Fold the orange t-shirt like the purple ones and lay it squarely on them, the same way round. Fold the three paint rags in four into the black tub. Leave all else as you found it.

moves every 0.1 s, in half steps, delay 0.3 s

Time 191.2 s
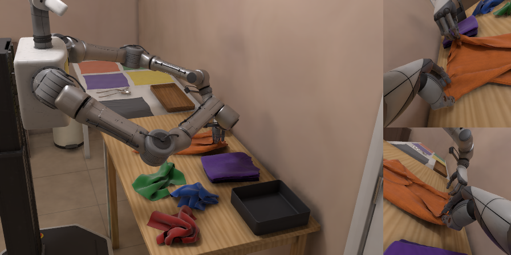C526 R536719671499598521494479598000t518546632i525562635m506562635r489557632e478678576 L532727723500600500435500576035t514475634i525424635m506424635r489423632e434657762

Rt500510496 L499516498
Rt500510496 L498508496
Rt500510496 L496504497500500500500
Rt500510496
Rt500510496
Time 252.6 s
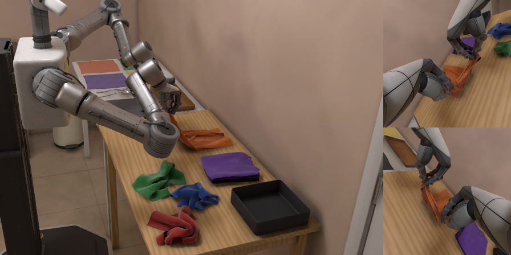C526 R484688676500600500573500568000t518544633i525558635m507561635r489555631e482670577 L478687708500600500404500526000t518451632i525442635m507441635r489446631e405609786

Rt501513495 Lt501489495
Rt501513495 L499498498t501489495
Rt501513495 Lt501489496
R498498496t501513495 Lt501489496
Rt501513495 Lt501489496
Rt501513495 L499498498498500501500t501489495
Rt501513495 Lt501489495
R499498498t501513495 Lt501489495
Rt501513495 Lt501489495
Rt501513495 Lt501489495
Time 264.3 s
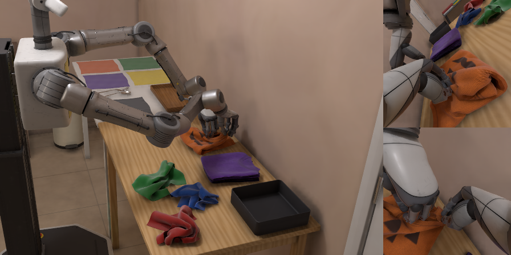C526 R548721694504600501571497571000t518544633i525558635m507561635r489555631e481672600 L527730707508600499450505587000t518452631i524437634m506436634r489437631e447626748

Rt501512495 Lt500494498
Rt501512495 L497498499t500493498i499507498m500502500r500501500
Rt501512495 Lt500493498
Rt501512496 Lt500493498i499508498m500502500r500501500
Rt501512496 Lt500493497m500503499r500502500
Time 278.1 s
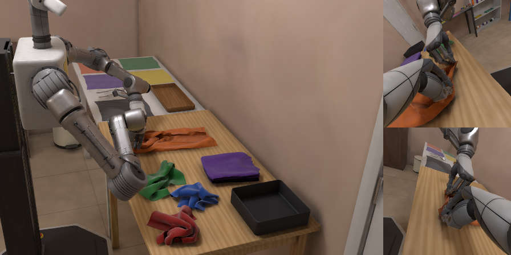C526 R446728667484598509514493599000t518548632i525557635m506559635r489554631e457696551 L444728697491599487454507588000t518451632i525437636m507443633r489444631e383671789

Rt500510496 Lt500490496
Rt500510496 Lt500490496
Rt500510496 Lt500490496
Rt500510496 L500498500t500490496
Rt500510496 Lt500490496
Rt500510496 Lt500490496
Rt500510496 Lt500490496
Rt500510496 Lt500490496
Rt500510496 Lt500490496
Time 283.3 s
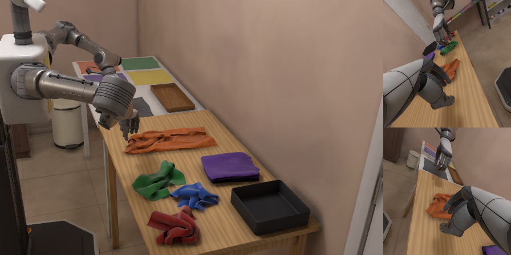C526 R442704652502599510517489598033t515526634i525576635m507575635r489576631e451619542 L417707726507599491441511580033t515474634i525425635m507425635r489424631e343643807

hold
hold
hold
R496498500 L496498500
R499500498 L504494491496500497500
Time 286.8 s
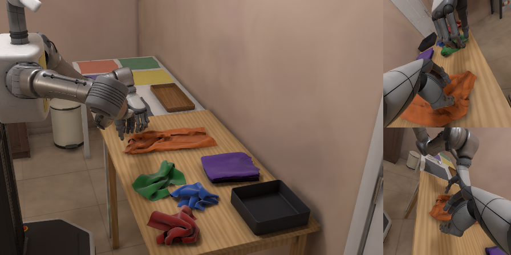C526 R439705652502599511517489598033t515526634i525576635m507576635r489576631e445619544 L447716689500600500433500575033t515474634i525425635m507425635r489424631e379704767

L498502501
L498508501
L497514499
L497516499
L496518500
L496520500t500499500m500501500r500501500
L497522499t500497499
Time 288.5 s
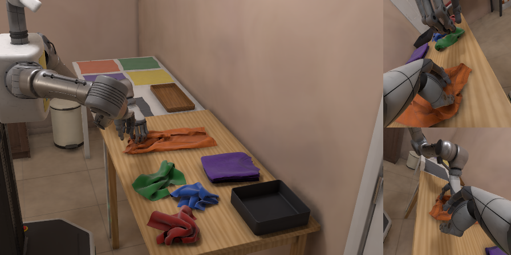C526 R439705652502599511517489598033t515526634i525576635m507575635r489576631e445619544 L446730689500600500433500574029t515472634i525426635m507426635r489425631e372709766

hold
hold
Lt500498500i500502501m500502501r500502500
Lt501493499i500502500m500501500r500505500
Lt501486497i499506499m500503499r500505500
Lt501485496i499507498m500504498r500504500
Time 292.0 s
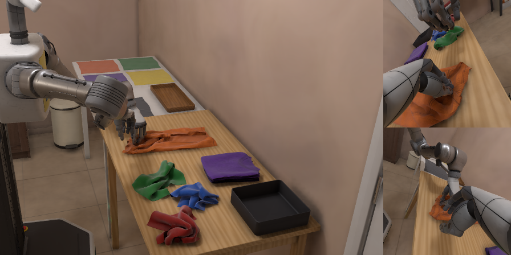C526 R439705652502599511517489598033t515526634i525576635m507576635r489576631e445619544 L446732688500600500433500574000t518455636i526444636m507446636r489449632e371710765

L489478508495498496500t502481492
L488480507495498496500t502481492
L488484507495498496500t500502500i499501499m500499500r500496500
L486488508495498496500
L485494510495496496500
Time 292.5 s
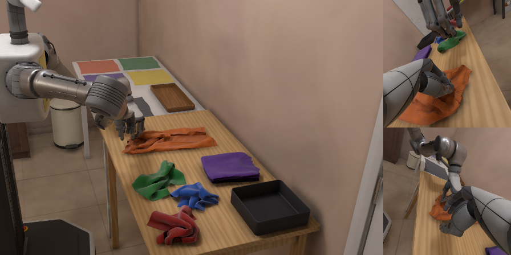C526 R439705652502599511517489598033t515526634i525576635m507576635r489576631e445619544 L444726690503600497432504573000t518452634i526444636m506447636r489449632e369709767

L484496509494496494500t501493498i498505499m500501499
L482496510494498494500t501490497i498507498m500502499
L479498511494498494500t501493498i498505498m500501499
L479498511493498492500t500497499i499503499
L479498511493498492500t500496499i499504499
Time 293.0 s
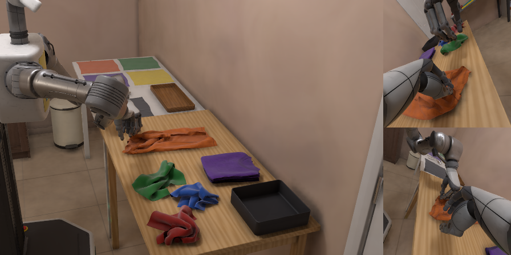C526 R439705652502599511517489598033t515526634i525576635m507575635r489576631e445619544 L441724691508599492430511571000t518453635i525444636m506446635r489445632e363710769

L479498511492498493500t500495498i499505498
L481502511492498493500t500496499i499504498
L484504509494498494500
L483506507494498494500t501493497i499506498
L481508508494498494500t501493497i499506498
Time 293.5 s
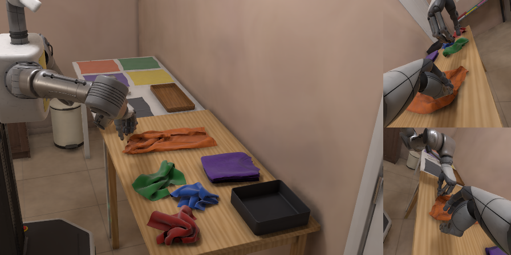C526 R439705652502599511517489598033t515526634i525576635m507576635r489576631e445619544 L436724694514598486430520568000t518454635i525444636m506446635r489445632e351712771

L482510510493498492500t501492497m500502499
L484512509493498492500t501489496i498508497m500503499
L486514508494498494500t501489496
L487512505495498496500t501490496
L489510504495498496500t501491497i498507497m500502499
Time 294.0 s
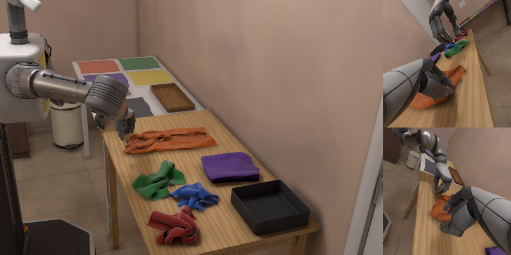C526 R439705652502599511517489598033t515526634i525576635m507575635r489576631e445619544 L432726696521596480430529566000t518453634i526444636m506446635r489445632e339713772

L493508504t501490497
L495506503499498498500t501490496
Lt501491497
L497500499499500498500t501492497i498507498
Lt501490496i498508497
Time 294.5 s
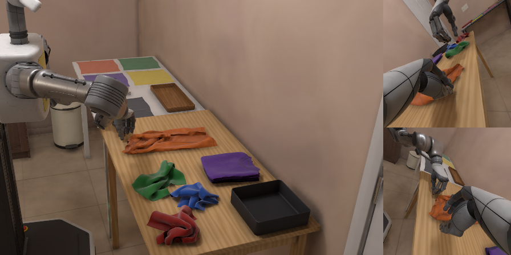C526 R439705653502599511517489598033t515526634i525576635m507576635r489576631e445619544 L430729698525594477430533564000t518453634i526444636m507446635r489445632e331713771

Lt501491497i498507497
Lt501491497
Lt501490496i498508497
Lt501489496
Lt501489496
Lt501490496
Lt501490496i498508497
Lt501490496
Lt501489496
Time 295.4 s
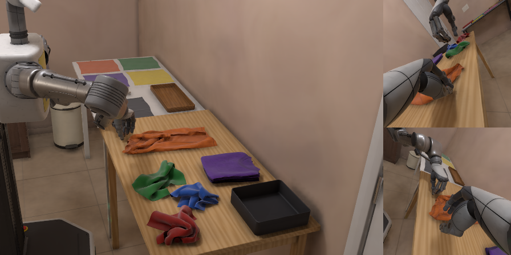C526 R439705653502599510517489598033t515526634i525576635m507576635r489576631e445619544 L430729697525594477430534563000t518452634i526444636m507446635r489445632e329714771

Lt501488496i497509497m500503499
Lt501488496
Lt501491497i498507497m500502499
Lt500496498i499505498m499501499
hold
Lt501491497i498507498m500502499
Lt502484494i498510496m500503498
Lt501486495
Lt501490497i498507497m500502499
Lt501489496i497508497
Lt501490496i498508497
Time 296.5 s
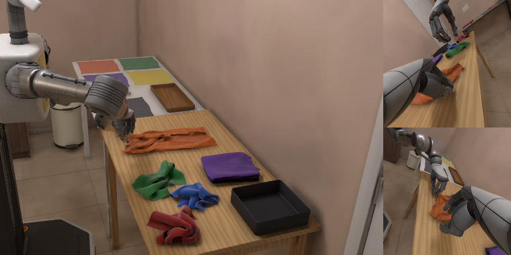C526 R439705653502599510517489598033t515526634i525576635m507576635r489576631e445619544 L430729697525594477430534563000t518452634i525444636m506446635r489445632e329714771

Lt501493497i499507497m500501499
Lt501492497m500502499
Lt501488496i497509497m500503499
Lt501486494i497510496m499504498
Lt501490496i498509497m499503499
Lt501492497i498508497m500502499
Lt501489496i497509497m500502499
Lt501489497
Lt501490497i498508497m500502499
Lt500494498i499506497m500501499
Lt500498499i499504498m501500500
Lt500495498i499506498m500501500
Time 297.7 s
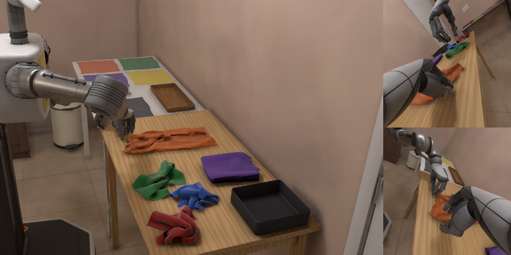C526 R439705653502599510517489598033t515526634i525576635m507576635r489576631e445619544 L430729697525594477430534563000t518452634i525443636m506447635r489445632e329714771

Lt501491496i498508497m500502499
Lt501492497
Lt501491497
Lt501487495i498509496m500503498
Lt501488496i498509497m500503499
Lt501489496
Lt501490496i497509497m499502499
Lt500495498i498506498m500501499
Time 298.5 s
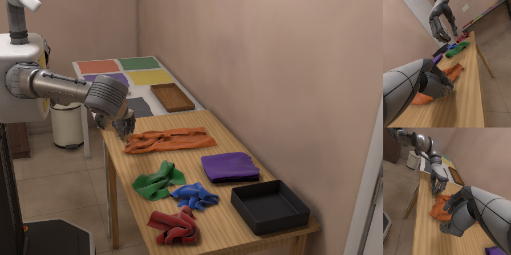C526 R439705653502599510517489598033t515526634i525576635m507575635r489576631e445619544 L430729697525594477430534563000t518452634i526443636m507446635r489445632e329714771

Lt500494498m500501499
L500496500t500493497i498507497
L504492498502502504500t500496499i499504498m500499500r500498500e519500501
L506486499505504504500t500501500i499502499m500498500
L511482496506506506500t499507500i500497499m500494500r500495500
L513478495506508506500t499504500i499500499m500497500r500499500
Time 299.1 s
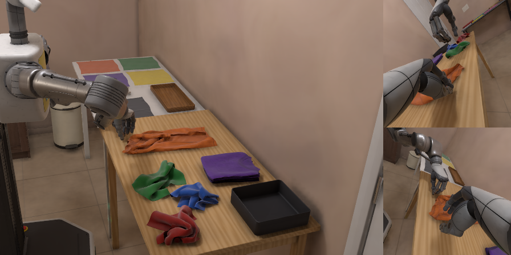C526 R439705653502599510517489598033t515526634i525576635m507575635r489576631e445619544 L430729697525594477430534563000t518452634i525443636m507446635r489445632e329714771

L515478494508510507500t499505501i500497500m500495501r500496500
L517478493509510509500
L519480492509512509500t499506500i500494500m500494500r500494500
L519482492509512509500t500501500i500498500m500499500r500499500
L519486492509512509500t499503500i500496500m500497500r500497500
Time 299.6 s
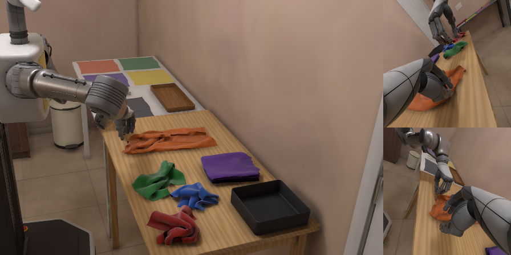C526 R439705653502599510517489598033t515526634i525576635m507576635r489576631e445619544 L433724696518597482433526570002t517459635i525441635m507440635r489440631e342711774

L519490492509512509500i500499500m500499500r500499500
L519496492511512508500t499505500i500495500m500495500r500495500
L518500490512512509500t500501499i500499500m500499500r500499500
L519506489514514508500t500503499i500497500m500497500r500497500
L518510488513516507500t500501500i500499500m500499500r500499500
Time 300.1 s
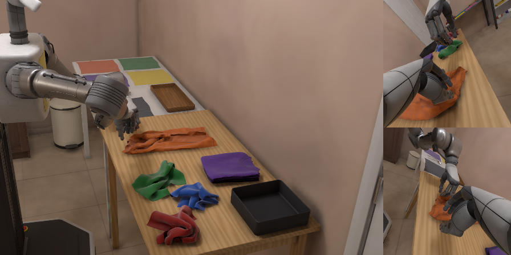C526 R439705653502599510517489598033t515526634i525576635m507576635r489576631e445619544 L439721695508599489440513579011t516463635i525436635m507436635r489435631e360704777

L515510490507512505500t499505500i500496500m500496500r500495500
L509510495505508504500t499506500i500494500m500494500r500494500
L504512498
L499514498
L497514499
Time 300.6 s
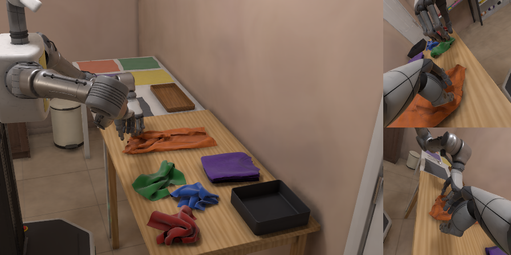C526 R439705652502599510517489598033t515526634i525576635m507575635r489576631e445619544 L443724692500600499450501586021t516468634i525431635m507431635r489430631e374699776

L498514501
L498516501
L498516501
L497514499
L497514499
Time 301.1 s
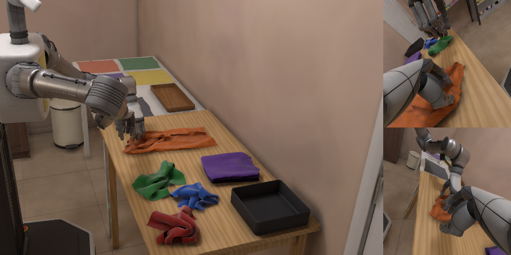C526 R439705652502599511517489598033t515526634i525576635m507575635r489576631e445619544 L444728692500600500451500587028t515472634i525427635m507427635r489426631e374700775

L498512501502500499500
L498510501
L497508499
L497506499
L498502501
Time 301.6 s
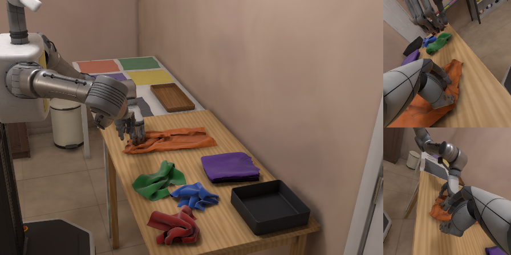C526 R439705652502599511517489598033t515526634i525576635m507576635r489576631e445619544 L444732692500600500451500587028t515472634i525427635m507427635r489426631e372701775

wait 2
Lt500499500i500501500m500502500r500502500
L499500498t500494499i499503499r500505500
L501500497t501488497i499506498m500503499r500505500
L501500497t501483496i499509498m500504499r500504500
Lt501487497m500503499
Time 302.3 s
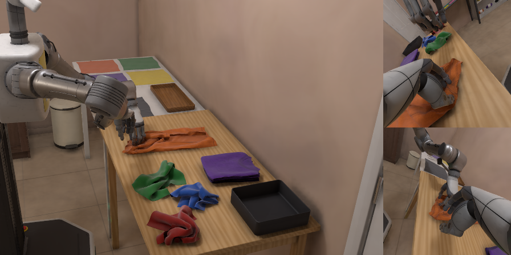C526 R439705652502599511517489598033t515526634i525576635m507575635r489576631e445619544 L444733692500600500451500587027t515471634i525428635m507428635r489428631e372702774

L499498498t500492498i500505499m500503499r500502500
L499498498t499494498i500504499m500503499r500503500
L501500497t499495498i500504499m500503499
L500500496t499495499m500503500r500502500
Lt499495499
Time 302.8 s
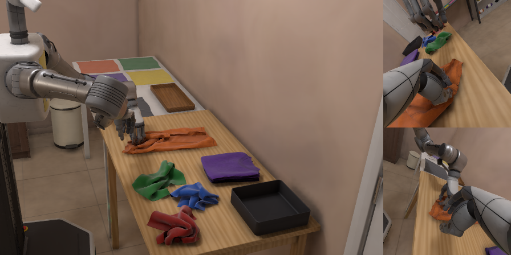C526 R439705652502599511517489598033t515526634i525576635m507575635r489576631e445619544 L444733691500600500450500587005t518456631i524436633m507432634r489433632e373702774

L499498498t499495498i499504499m500502500r500502500
L501498497t500494498i499505499m500503499r500502500
L501500497t500494498
L501500497t500494498r500501500
Lt500493498i500505499r500501500
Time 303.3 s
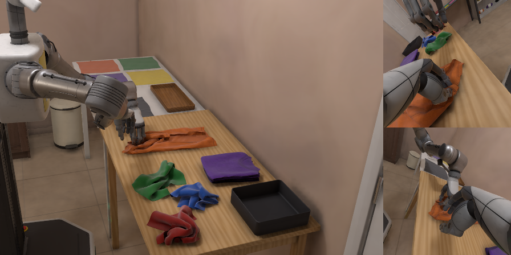C526 R439705652502599511517489598033t515526634i525576635m507575635r489576631e445619544 L445733691500600500450500587002t518455631i524437633m507435634r489436632e373702773

L498500496t500493498m500502500
Lt500493498m500503500r500501500
Lt500492497i499506498r500502500
Lt500492497m500503499
Lt500491497
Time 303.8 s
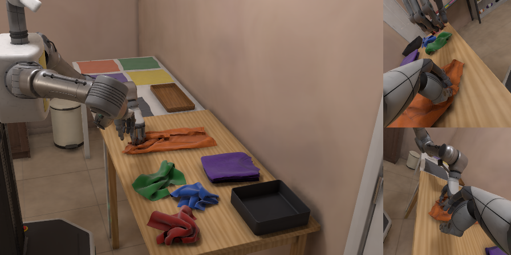C526 R439705652502599511517489598033t515526634i525576635m507576635r489576631e445619544 L445733690500600500450500587001t518455632i525438634m507436634r489438632e374702773

Lt500491497
Lt500491497r500501500
L498498501t500491497i499507498m499503499
L498496501t500491497
L496494500497498499500t500491497m500504499
L494490501t500491496r500501500
L492486502496498497500t500490496
L492484502496498497500t500490497i499508498
L492484502497498499500t500491497
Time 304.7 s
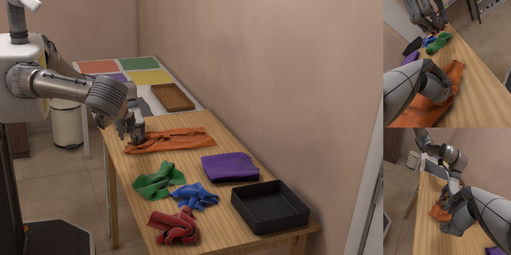C526 R439705652502599511517489598033t515526634i525576635m507576635r489576631e445619544 L445733690500600500450500587000t518455632i524438634m506438634r489440632e374702773

L491484500497498499500t500490496m500504499r500501500
L491486500496498497500t500489496i499508497r500502500
L494490501t501489496m500505499
L494492501499498498500t501489496
Lt501489496i499509497
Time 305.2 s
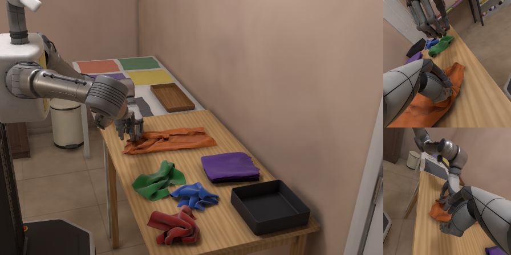C526 R439705652502599511517489598033t515526634i525576635m507575635r489576631e445619544 L443729690502600497448504586000t518454632i524439635m507438635r489441632e372702774

L498498501t501488496r500501500
Lt501488496
Lt501488496m499505498
Lt501488495i498510497
Lt501487495r500501500
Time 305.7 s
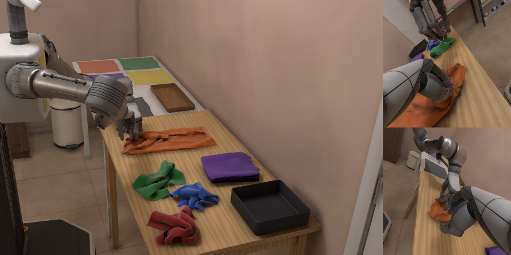C526 R439705652502599511517489598033t515526634i525576635m507575635r489576631e445619544 L442727690503600496447505585000t518455633i525439635m507439635r489443632e370703774

Lt501487495m500505498
L496496500501500497500t501487495m500505498
L491492500502500492500t501486495
L488490502502500487500t501486495
L484488504505500484500t501486495r500501500
L482488505506500481500t501486495i499510496
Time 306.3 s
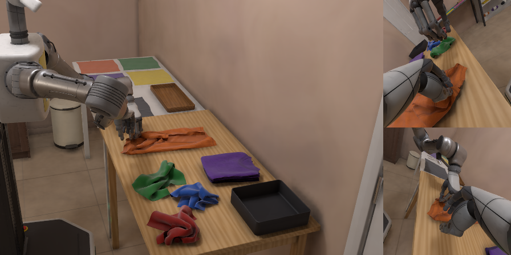C526 R439705652502599511517489598033t515526634i525576635m507575635r489576631e445619544 L442727690504600496447506585000t518455633i525440636m506440635r489445632e370703775

L481490503505500479500t501486495m500506498
L481492503505500479500t501486495e462520493
L482496505505500479500t501486494
L482498505505500479500t501486494i498511496r500501500
L481500503505502479500t501486494
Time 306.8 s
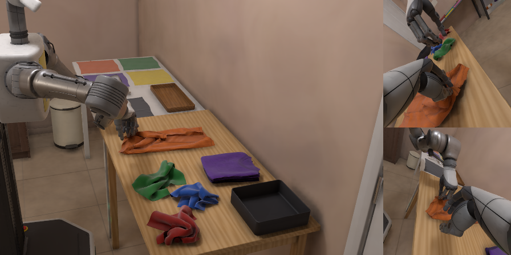C526 R439705652502599511517489598033t515526634i525576635m507576635r489576631e445619544 L439724691521598500449511585000t518455634i525440636m506440636r489445632e363705775

L482504505505502479500t501485494
L482506505505500477500t501485494
L481508506504500475500t501485494
L481510506503502476500t501485494i497510496
L481512506503502476500t501485494
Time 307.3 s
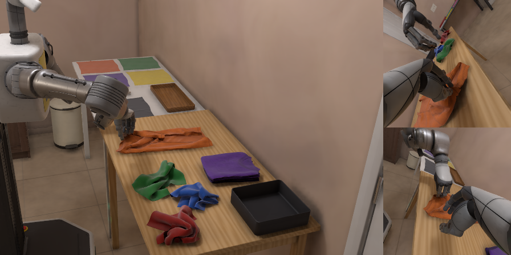C526 R439705652502599511517489598033t515526634i525576635m507576635r489576631e445619544 L435724693540592504452517586000t518455633i526440636m507440636r489446632e351710774

L482512505504502477500t501485494
L485510506503502480500t501485494
L487508505502500483500t501485494
L489508504501500486500t501485494
L492506502500502488500t501485494
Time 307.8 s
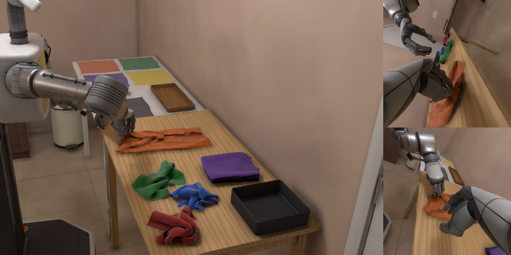C526 R439705652502599511517489598033t515526634i525576635m507576635r489576631e445619544 L432727694559581506458524587000t518455633i525440636m507440636r489446632e333714771

L494504501501500493500t501485494
L496502502501500497500t501485494
Lt501485494
Lt501485494
L497498499t501485494
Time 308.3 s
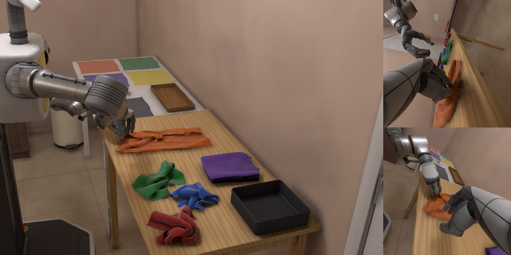C526 R439705653502599511517489598033t515526634i525576635m507576635r489576631e445619544 L430728695567574506461528588000t518455633i525440636m507441636r489446632e323714769

L496500500t501485494
L493504499t501485494
L489506501t501485494
L488506502t501485494
L488506502t501485494
L488506502t501485494
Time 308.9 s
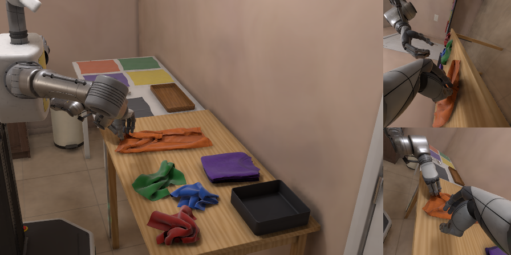C526 R439705653502599510517489598033t515526634i525576635m507576635r489576631e445619544 L429729695567574506461527588000t518455633i525440636m507441636r489446632e322714769

L490506503501500502500t501488496i498509497r500499500
L493502504500500504500t500495498i499505498m500502498r500496500
L496500502498498508500t499505500i500498499m500497499r500491500
L498500501498498513500t499504501i500501500m500499500r500495500
L496498502498498517500t499507501i500497500m500497500r500494500
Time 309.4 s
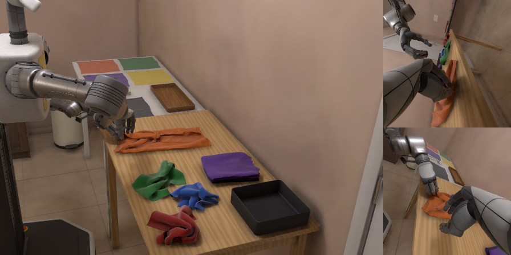C526 R439705652502599511517489598033t515526634i525576635m507576635r489576631e445619544 L427731696566575506461527588000t518455633i525440636m507441636r489446632e319714769

L496498502498498517500t499504500i500498500r500498500
L498498501498498517500t499505500i500495500m500496500r500495500
L496498502499500519500t499505500i500494500m500495500r500494500
L494498501499500519500
L491498500498498517500t500501500i500499500m500499500r500499500
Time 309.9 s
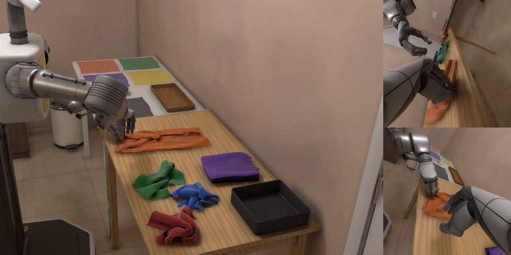C526 R439705653502599510517489598033t515526634i525576635m507576635r489576631e445619544 L426731697557582506457524587008t516462634i525438635m507437635r489437632e324712772

L488498500498498517500t500501500i500499500m500499500r500499500
L485498497500498516500
L483496489500500516500e565454549
L482496492501500518500e616390603
L483500502499500519500e627360604
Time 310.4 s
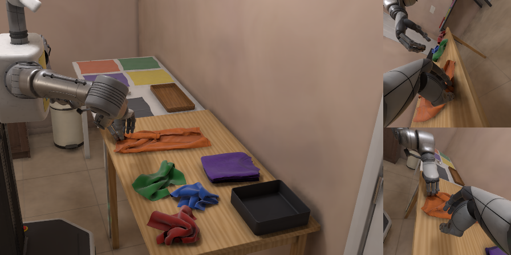C526 R439705653502599510517489598033t515526634i525576635m507576635r489576631e445619544 L424732697542590505452518586017t516466634i525433635m507433635r489432632e332710775

L484502509499498519500m500499500e612366576
L486500508498498517500e587394546
L489498506497500515500t500501500i500499500r500499500e563418527
L493494504497500515500m500499500e553428519
L499488507498500513500t500501500e554422516
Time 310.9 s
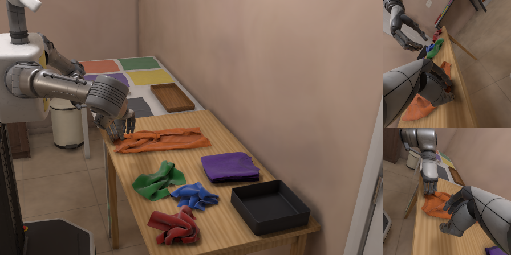C526 R439705653502599510517490598033t515526634i525576635m507576635r489576631e445619544 L419732696528596506449509585019t516467634i525432635m507432635r489431632e356686794

L504480511498502513500t500502500i500498500m500498500r500498500e562402514
L508470514495502512500t500501500i500499500m500499500r500499500e562382514
L509464516497500511500t500503500i500497500m500497500r500497500e557378508
L510462518497500511500t500501500i500499500m500499500r500499500e543382504
L510460518496500509500t500503500i500497500m500497500r500497500e526398502
